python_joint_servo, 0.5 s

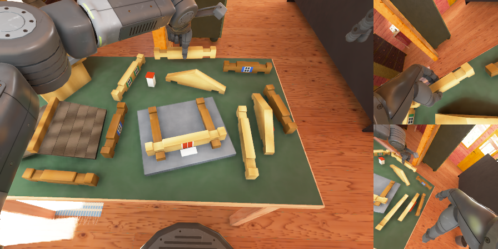R joints 141 68 -82 126 -83 98 -122, 386 -263 296, 0 0 -100, 100 0 0, 96, tips 15 -12 123, 24 105 124, 6 106 125, -10 40 67, -22 39 60. L joints 108 6 -105 54 72 -61 61, 717 21 71, 1 0 -100, -100 -6 -1, 18, tips 15 -30 124, 24 -62 126, 6 -63 125, -10 -40 59, -21 -40 54. Torso joints 171. Base. Camera 162 0 458, 55 2 -83, 2 -100 -1
right.servo_j([2.453, 1.194, -1.439, 2.201, -1.445, 1.707, -2.125])
right.gripper.move(0.096)
right.move_thumb(0.015, -0.012, 0.123)
right.move_index(0.024, 0.105, 0.124)
right.move_middle(0.006, 0.106, 0.125)
right.move_ring(-0.010, 0.040, 0.067)
right.move_little(-0.022, 0.039, 0.060)
left.servo_j([1.884, 0.102, -1.834, 0.949, 1.261, -1.062, 1.063])
left.gripper.move(0.018)
left.move_thumb(0.015, -0.030, 0.124)
left.move_index(0.024, -0.062, 0.126)
left.move_middle(0.006, -0.063, 0.125)
left.move_ring(-0.010, -0.040, 0.059)
left.move_little(-0.021, -0.040, 0.054)
torso.move(0.171)
base.move(0.000, 0.000, 0.000)

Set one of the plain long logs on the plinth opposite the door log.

right.servo_j([2.452, 1.195, -1.439, 2.200, -1.446, 1.706, -2.126])
right.move_index(0.023, 0.106, 0.124)
right.move_ring(-0.010, 0.041, 0.066)
left.servo_j([2.049, 0.282, -1.848, 1.512, 1.219, -1.285, 1.478])
left.gripper.move(0.003)
left.move_thumb(0.016, -0.039, 0.122)
left.move_index(0.023, -0.057, 0.124)
left.move_middle(0.006, -0.059, 0.123)
left.move_ring(-0.010, -0.042, 0.057)
left.move_little(-0.021, -0.042, 0.051)
